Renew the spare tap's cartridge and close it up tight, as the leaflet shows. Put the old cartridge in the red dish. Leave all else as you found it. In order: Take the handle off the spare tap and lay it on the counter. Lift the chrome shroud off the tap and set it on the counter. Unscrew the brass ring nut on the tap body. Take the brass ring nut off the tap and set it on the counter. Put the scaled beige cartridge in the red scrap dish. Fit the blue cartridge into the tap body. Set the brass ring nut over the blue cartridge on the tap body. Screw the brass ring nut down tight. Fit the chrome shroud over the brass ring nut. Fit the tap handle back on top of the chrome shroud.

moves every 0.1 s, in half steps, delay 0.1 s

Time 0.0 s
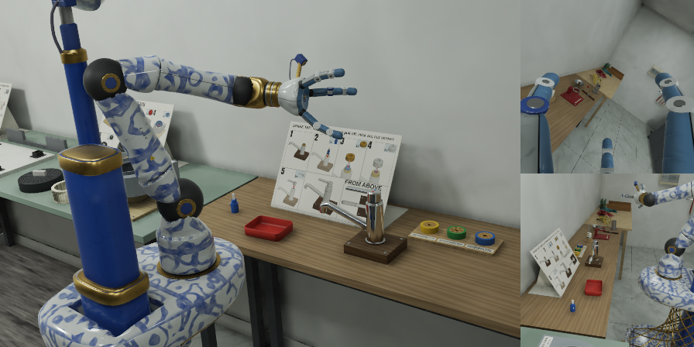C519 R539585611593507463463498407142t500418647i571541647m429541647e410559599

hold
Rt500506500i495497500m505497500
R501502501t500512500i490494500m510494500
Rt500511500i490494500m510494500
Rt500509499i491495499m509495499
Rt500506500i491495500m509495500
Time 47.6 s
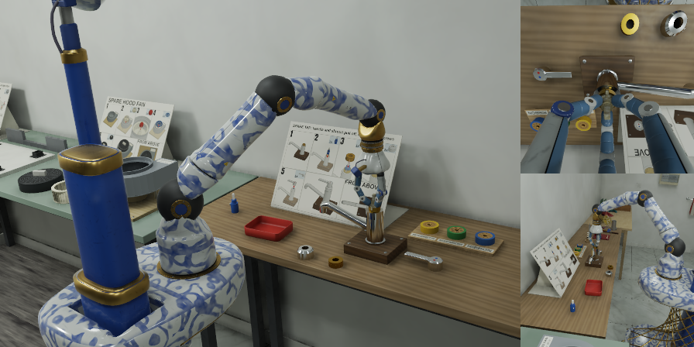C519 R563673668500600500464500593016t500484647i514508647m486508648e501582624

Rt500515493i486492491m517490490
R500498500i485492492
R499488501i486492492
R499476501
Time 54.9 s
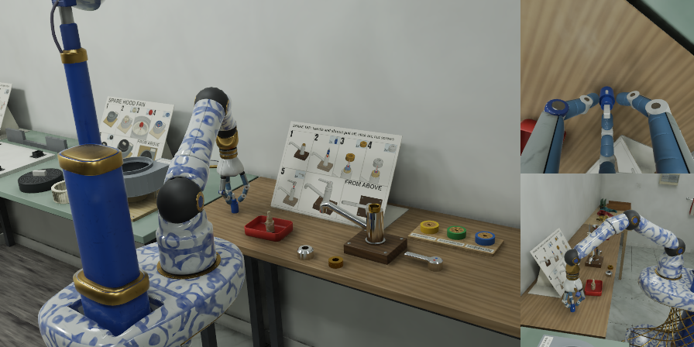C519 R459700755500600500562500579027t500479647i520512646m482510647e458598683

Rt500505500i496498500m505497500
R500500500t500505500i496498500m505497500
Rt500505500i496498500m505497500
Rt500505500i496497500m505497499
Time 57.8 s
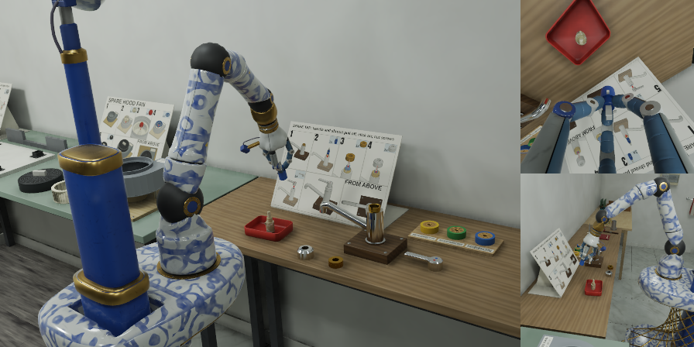C519 R503661719517594530516467593012t500487646i514508646m489506646e464561636

R582488429490482487500
R582492429488482486500
R584498428488482486500
R585500429487482487500
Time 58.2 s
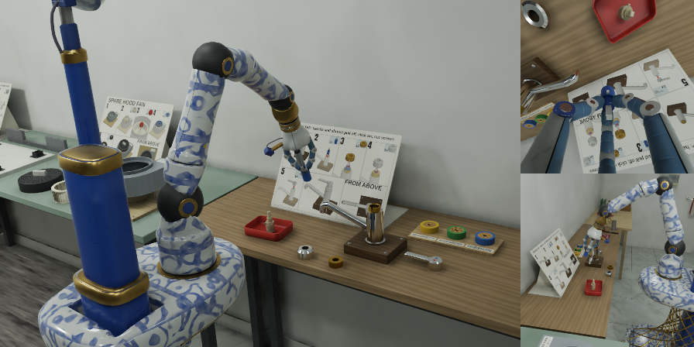C519 R520658704522594526501473596012t500487646i514508646m489506646e466560629

R585500429489482489500
R582498429489480489500e529506476
R582498429484480493500e538512475
R582500429480482500500
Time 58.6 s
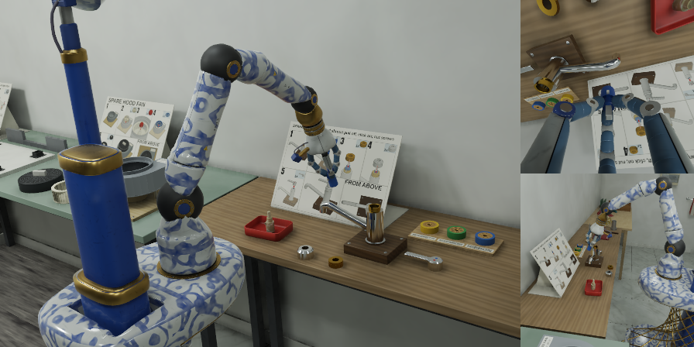C519 R538658689526594522485482597012t500487646i514508646m489506646e471561624

R585500432478482509500
R585500432475480517500
R581504437476480524500
R571510444479482527500
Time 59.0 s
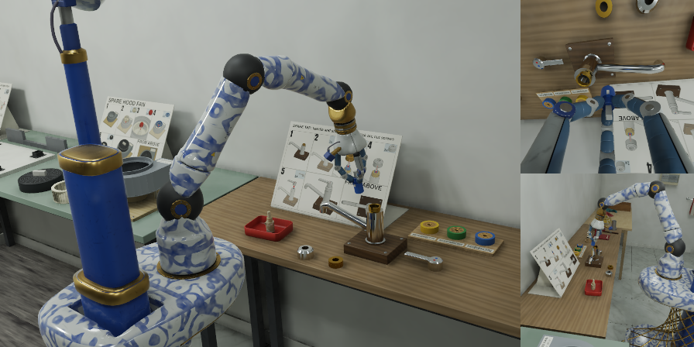C519 R555658675515598509472495596012t500487646i514508646m489506646e484567622

R549522461485490521500
R525530480489496514500
R508520494496498507500
Rt500511495i485493492m514491492
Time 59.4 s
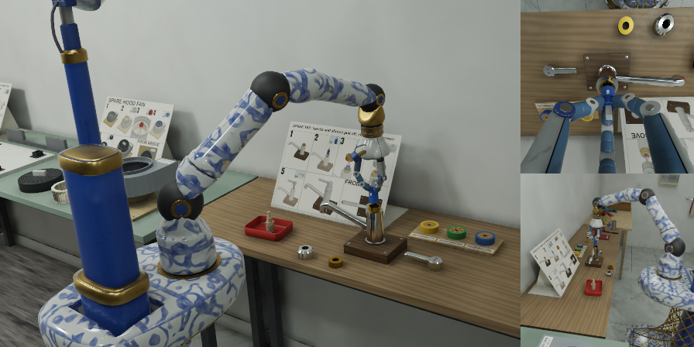C519 R564663668500600500465500594012t500487646i514508646m489506646e498579623

hold
R499500501499500499500m514491491
Rm515492491
R500500500
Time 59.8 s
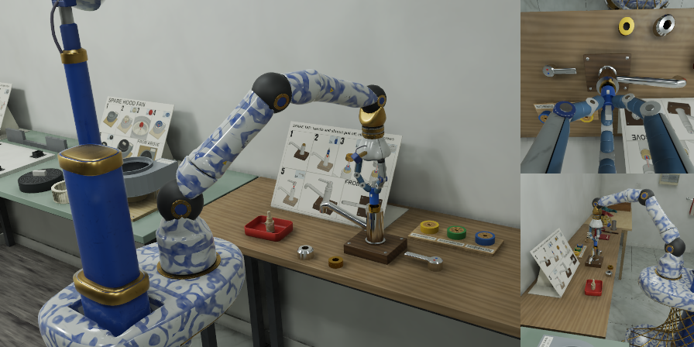C519 R564663668500600500465500594012t500487646i514508646m489506647e499580623

hold
R501502499501500499500
R501504499504498499500
R499506499
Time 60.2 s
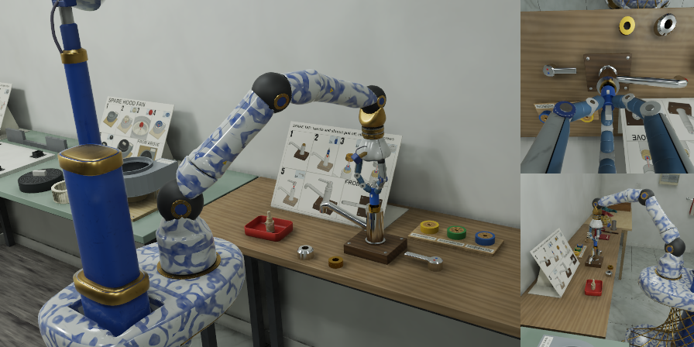C519 R564664668501600501465500594012t500487646i514508646m489506647e499580623

R499508499
R500510500
R500512500
R500512500
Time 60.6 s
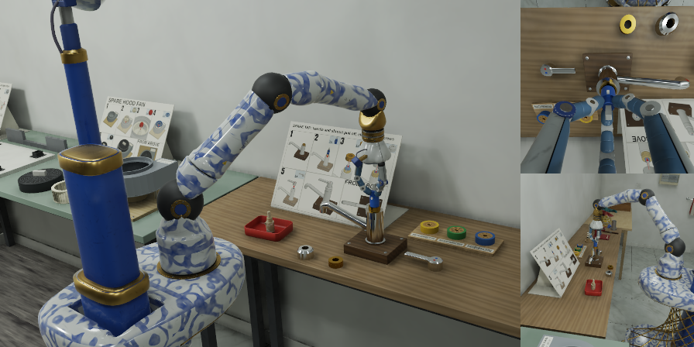C519 R564666668501600502464498593012t500487646i514508646m489506647e499580622

R500510500
R500510500
R500510500
R500512500i486491492
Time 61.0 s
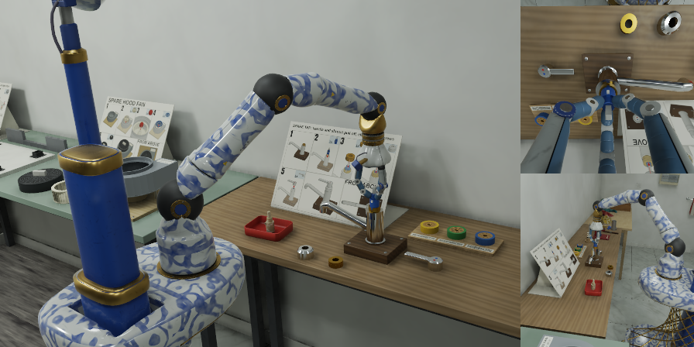C519 R564668668500600502464498593012t500487646i514508646m489506647e500580623

R500512500
R500512500
R500510500
R500510500
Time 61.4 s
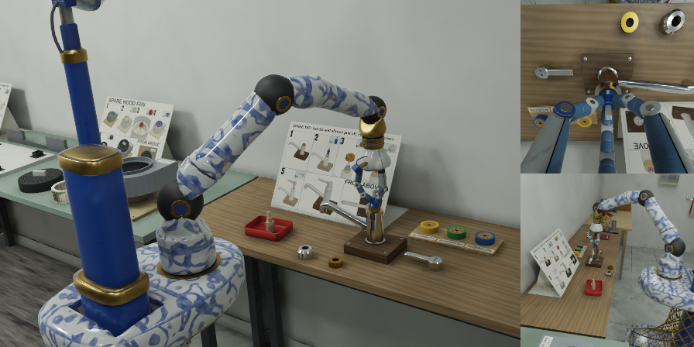C519 R564670668501600502464498593012t500487646i514508646m489506647e500581623

R500512500
R500512500
R500510500
R500506500
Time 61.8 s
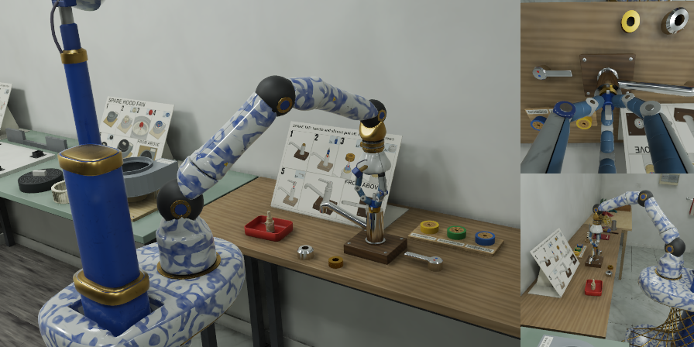C519 R564673668501600502464498593012t500486646i514508646m489506647e501582623

hold
Rt500514493i484491491m517491490
Rt500515492i482490489m519490488
Rt500512494i485492492m515492491
Rt500504498i495497497m505497497
R500500500t500499500i501500500m499500500
Rt500498500i501501500m499501500
R500498500t500498500i501501500m498501500
Rt500498500i502501500m498501500
R500494500t500495500i505503500m494504500
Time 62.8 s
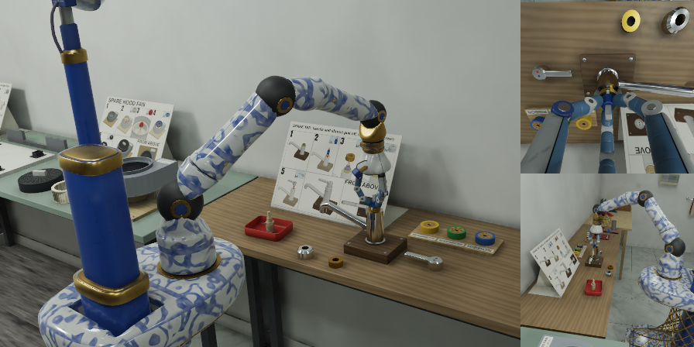C519 R564673668501600502464498593017t500484647i516509646m487507647e501582623

R500476500t500489500i509506500m489506500
R496458499t500485500i513508500m486508500
R489448495503496491500t500484500i515508501m485509500
R477448489505490483500t500489500i509505501
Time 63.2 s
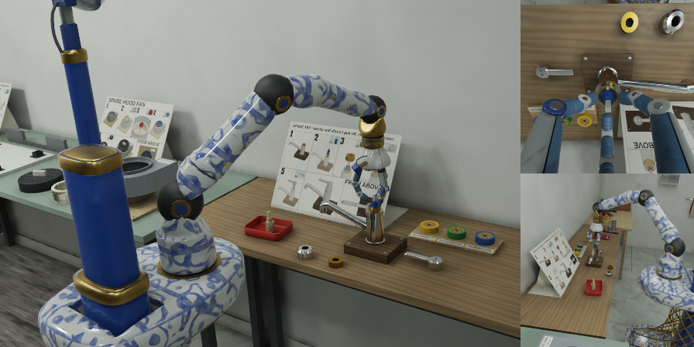C519 R564669668501600502464498593038t500473647i525514646m478513647e500580623

R457464478508476472500i504502500
R439490468507462465500
R424520460502448466500
R422544457494440475500
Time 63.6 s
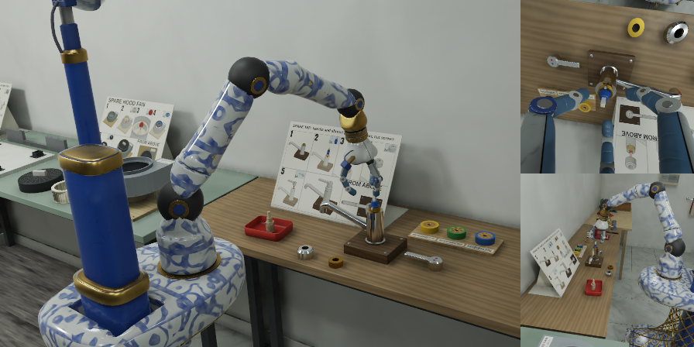C519 R556662663519598508450502586060t500462647i533519647m467519647e484567616

R429566461486440492500
R440580470482444507500
R456590477478450523500
R464596479476452533500
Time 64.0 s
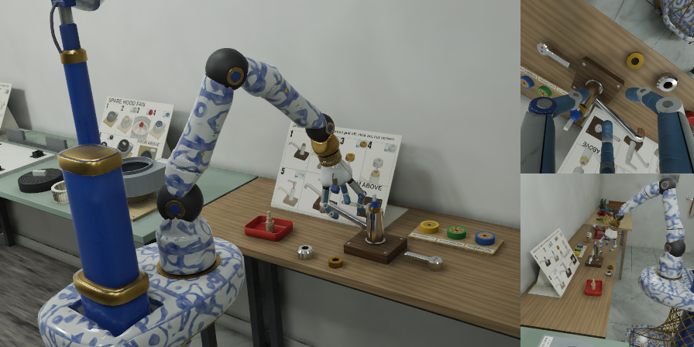C519 R542674656523597511419513557060t500462647i533519647m467519647e476562611

R470598482479456530500e589558492
R473592485486458523500
R480572489493468513500
R487552493497478503500
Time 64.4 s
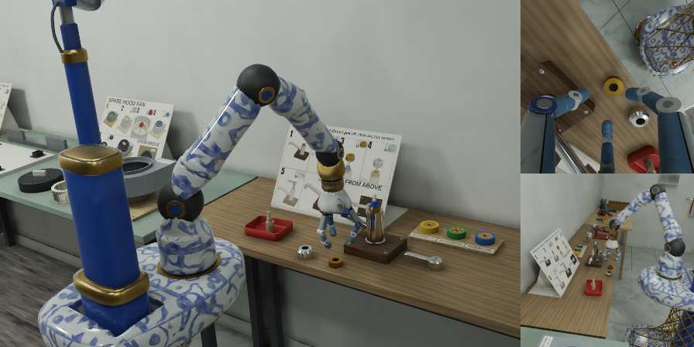C519 R534694652502600501404501526060t500462647i533519647m467519647e493573610

R493528499
R497508500500496500500
hold
hold
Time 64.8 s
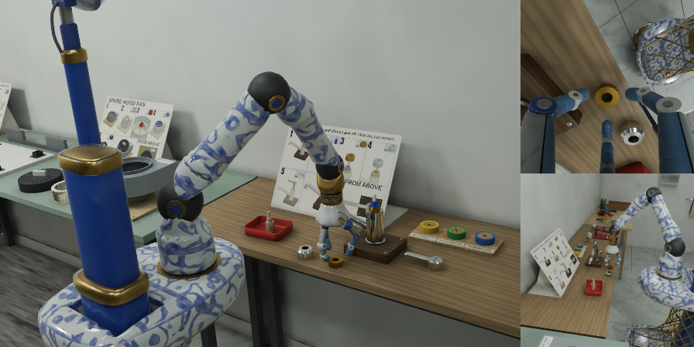C519 R532701651500600500401500516060t500462647i533519647m467519647e497577611

R500514500t500503500i498499500m503498500
R501528499t500505500i496498500m505497500
R501534499t500505500i496498500
R501528499t500505500i496498500m505497500
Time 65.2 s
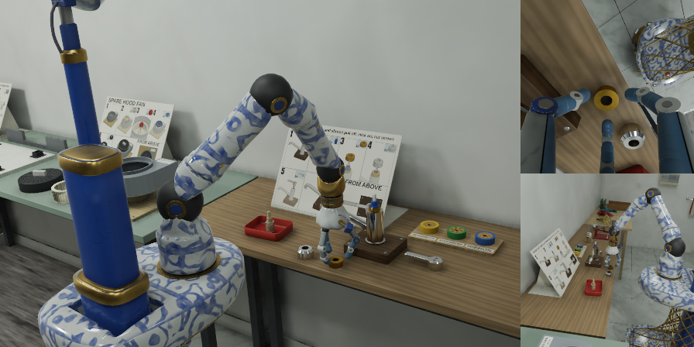C519 R533704650499600500401499516055t500465647i532518647m469518647e499578611

R499518499t500505500i496498500m505497500
Rt500505500i496498500m505497500
Rt500505500i496498500m505497500
Rt500505500i496498500m505497500
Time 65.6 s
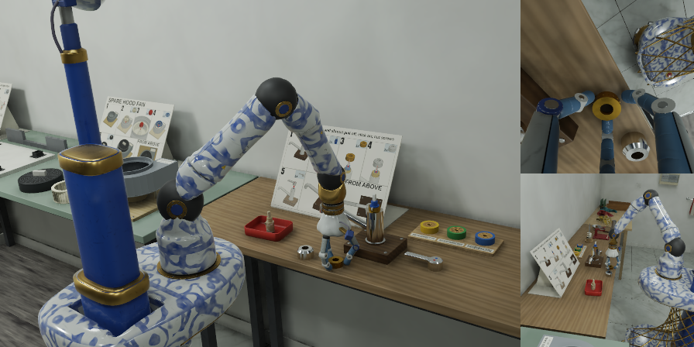C519 R533708650499600500401499516043t500471647i527516646m475514647e501581612

Rt500501500i496498500m501500500
Ri499499500
Rt500514494i485491493m517490491
Rt500525488i473484484m530482482
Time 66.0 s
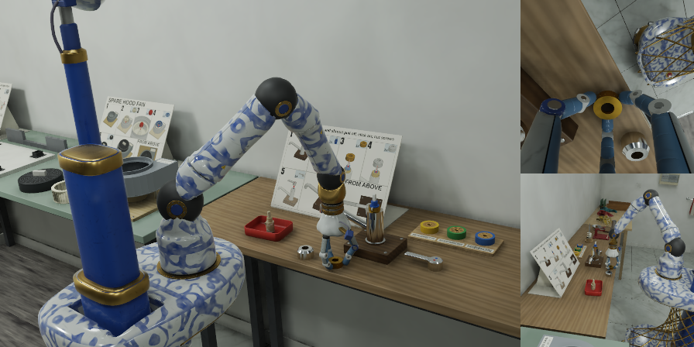C519 R533708650499600500401499516038t500473647i524514647m477514647e501580612

Rt500526487i471483482m531482480
Rm529482482
Rt500524488
hold
R500496500
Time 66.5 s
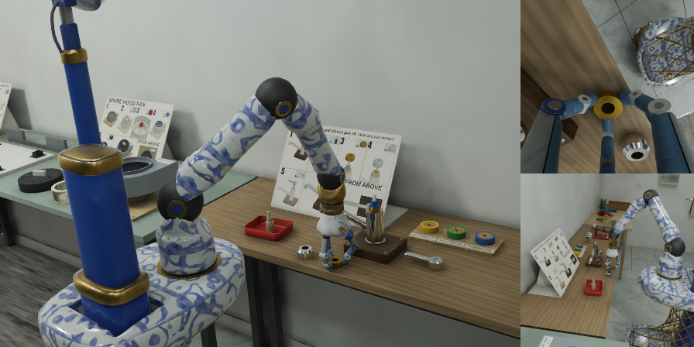C519 R533708650499600500401499516033t500476646i523513646m480512646e501581612

R501482501
R503462503500498497500
R509434506501488493500
R514412508504476487500t500526487i469482481m530481480
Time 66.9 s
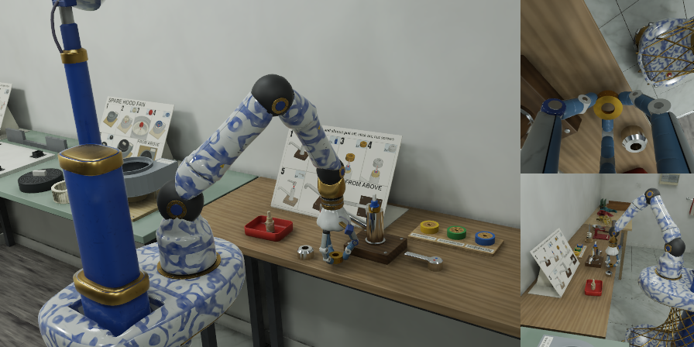C519 R533703651501600500401501515033t500476646i523513646m480512646e499578611

R520398511508466477500t500529484i466480476m533479476
R524396512508462469500t500532482i463478473m536478472
R529396517507460467500t500533481i462477471m537477470
R533398521504462470500
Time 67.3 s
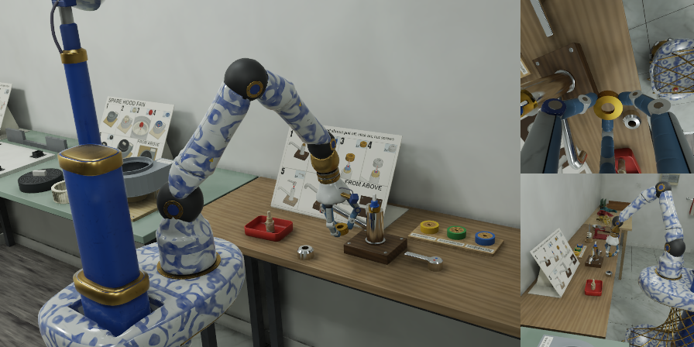C519 R538682653518598507402519491033t500476646i523513646m480512646e485567607

R541410523500462477500
R549422528494462489500
R558440532487462504500
R564454537483462517500
